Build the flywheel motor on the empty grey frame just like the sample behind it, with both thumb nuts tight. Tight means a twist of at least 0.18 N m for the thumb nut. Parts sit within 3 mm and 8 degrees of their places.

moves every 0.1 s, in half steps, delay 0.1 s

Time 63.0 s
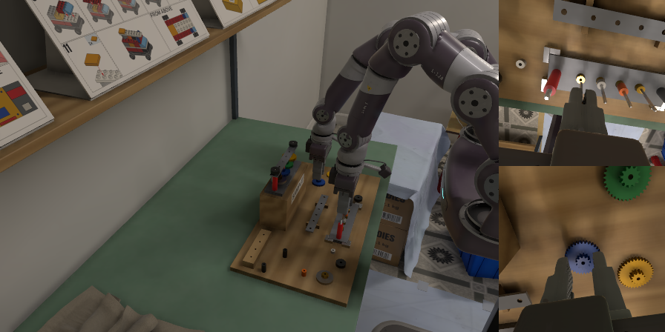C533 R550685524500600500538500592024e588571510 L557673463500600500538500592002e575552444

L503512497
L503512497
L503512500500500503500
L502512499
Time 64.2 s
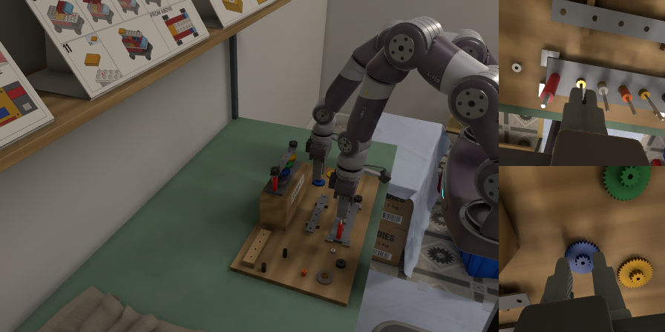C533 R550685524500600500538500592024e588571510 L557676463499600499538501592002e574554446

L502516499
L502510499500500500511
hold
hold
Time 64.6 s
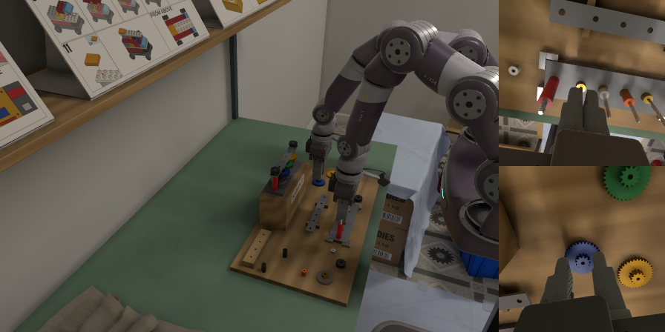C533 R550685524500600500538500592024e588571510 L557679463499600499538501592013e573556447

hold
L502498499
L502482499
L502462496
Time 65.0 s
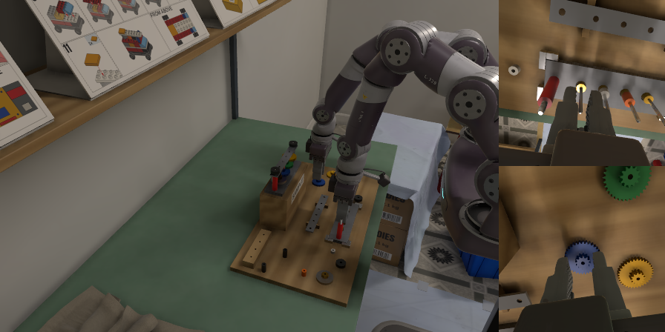C533 R550685524500600500538500592024e588571510 L557679463499600499538501592013e573556447

L497448479
L493446456502500499511
L485470431
L479498412
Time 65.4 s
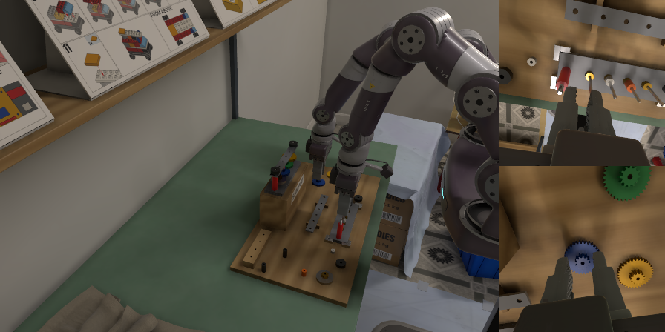C533 R550685524500600500538500592024e588571510 L557669458500600500538500592019e576548440

L475520408
L471532409497500500500
Re502500499 L466542413e440526462
L463546418
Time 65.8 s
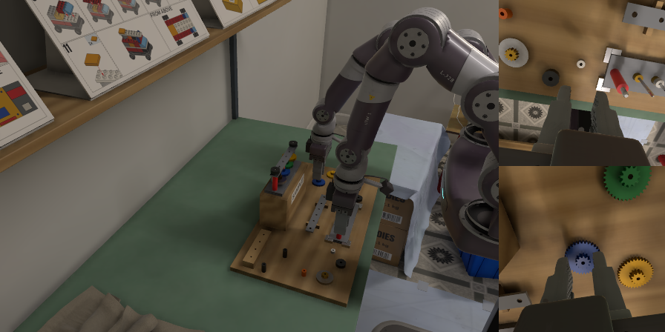C533 R550685524500600500538500592024e588571510 L551671440500600500539499592024e569548429

L462550427
L463550437
L468540454
L477530470
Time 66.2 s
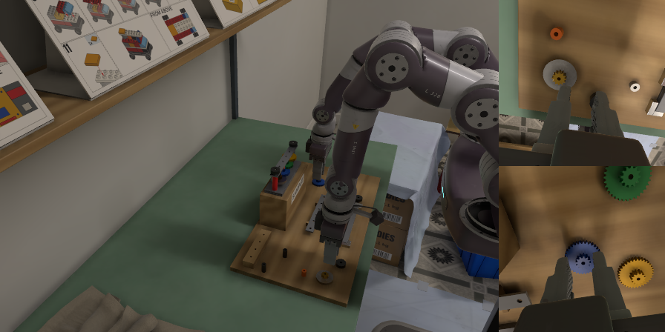C533 R550685524500600500538500592024e588571510 L543681425501600500539500592024e557556421

L488516484
hold
hold
hold
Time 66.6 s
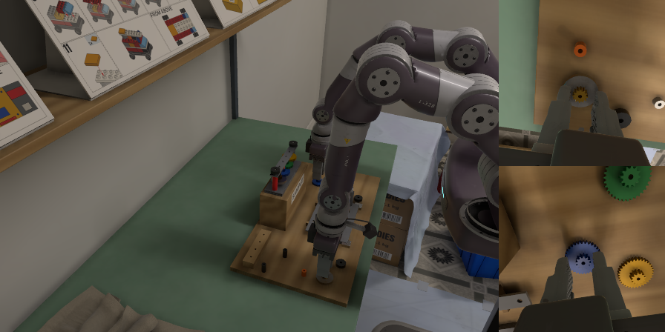C533 R550685524500600500538500592024e588571510 L540684421501600500538500592024e553559418

L500510500
L500518500
L502520499
L502518499
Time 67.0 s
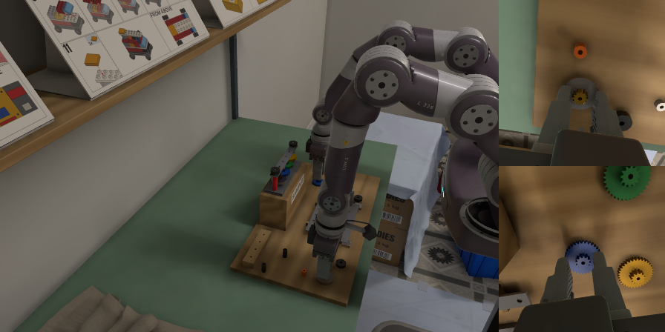C533 R550685524500600500538500592024e588571510 L540686421501600500538500592024e552561418

L502514499
hold
hold
L502502499500500500476
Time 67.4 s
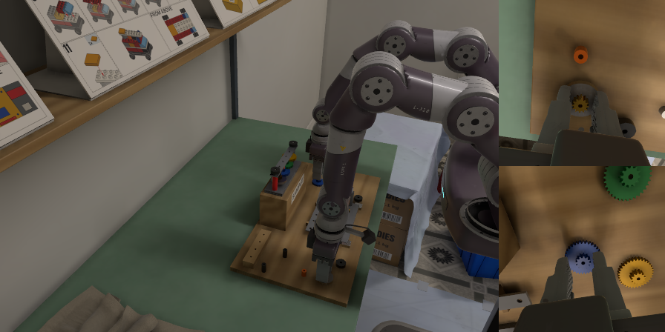C533 R550685524500600500538500592024e588571510 L540689421501600500538500592024e551563418

hold
hold
hold
L503498503
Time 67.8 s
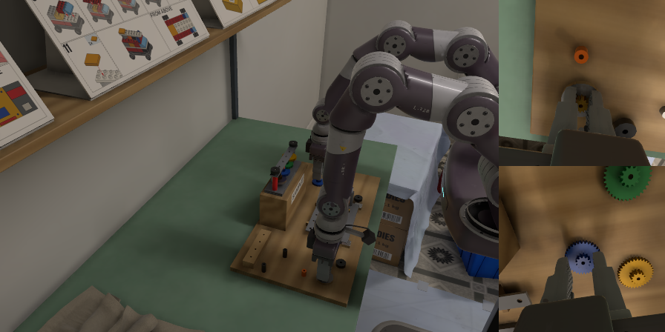C533 R550685524500600500538500592024e588571510 L540689421501600500538500592013e551563418

L505482512
L510464526
L518448548
L524440570
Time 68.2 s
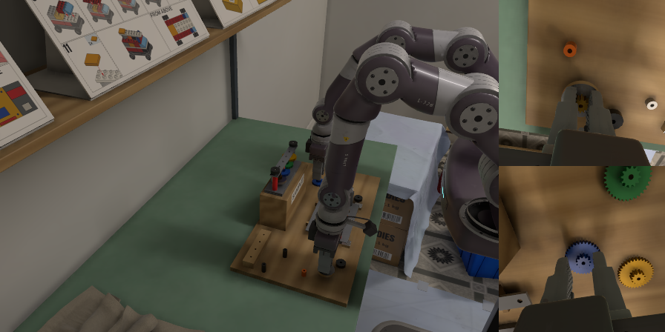C533 R550685524500600501538499592024e588571510 L541684425500600499538500592013e554560420

L528440584
L529442588
L531446590
L531452593
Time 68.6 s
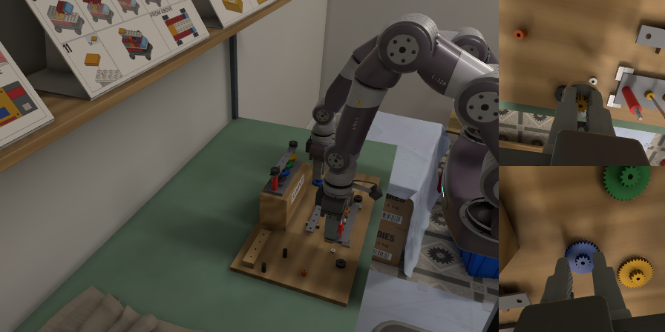C533 R550685524500600500538499592024e588571510 L546671442500600499538501592013e566550429

L532464594
L529480588
L521502564
L513520536
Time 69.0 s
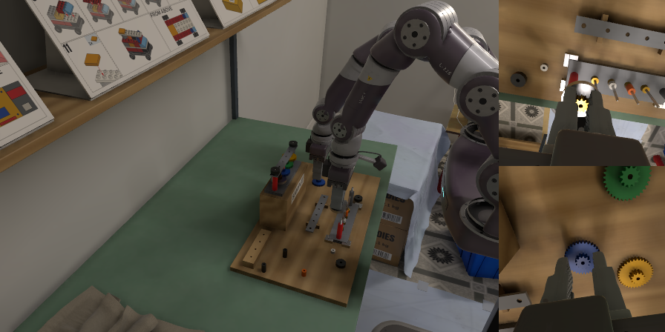C533 R550685524500600500538500592024e588571510 L552664461500600499539501592013e575546438

L506520516
hold
L503502500
hold
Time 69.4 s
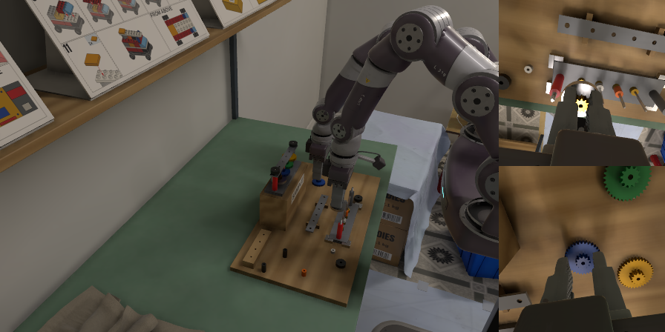C533 R550685524500600500538500592024e588571510 L553667464500600499538500592013e575549442

hold
hold
L513508497
L522516494
L523518493
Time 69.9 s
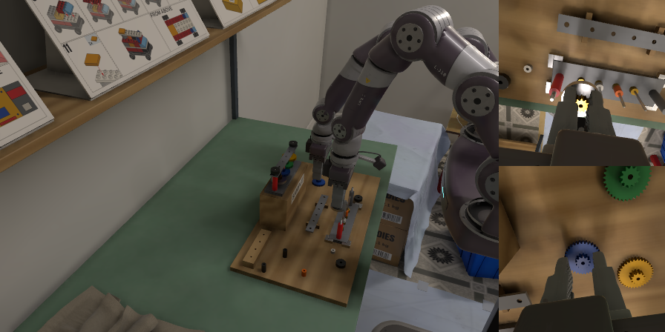C533 R550685524500600500538500592024e588571510 L554668464500600499538500592013e575549442

L517516496
L510514496
L504514499
L502512499
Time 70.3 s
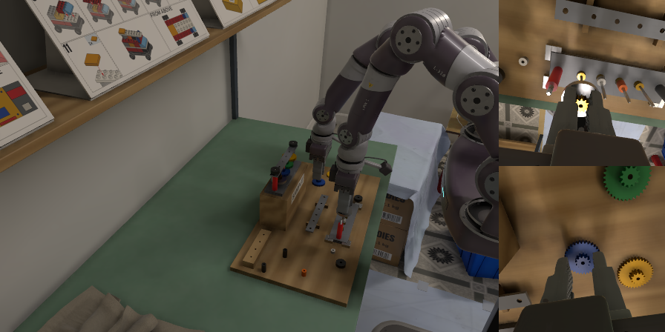C533 R550685524500600500538500592024e588571510 L557671463500600499538501592013e576550444

L502512499
L502508499
hold
hold
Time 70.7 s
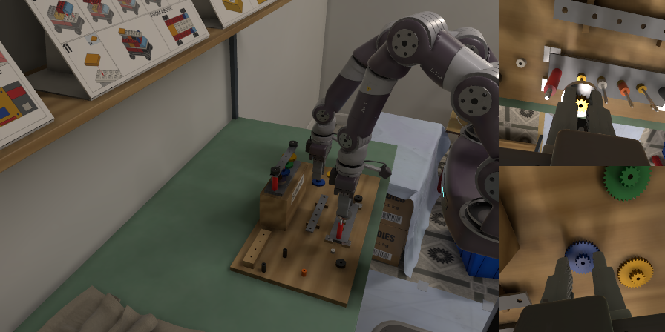C533 R550685524500600500538500592024e588571510 L557673463501600499538501592013e575552445

R502510499 L500522500
R502518499 L500542500
R502520499 L500552500
R500516500 L502548499
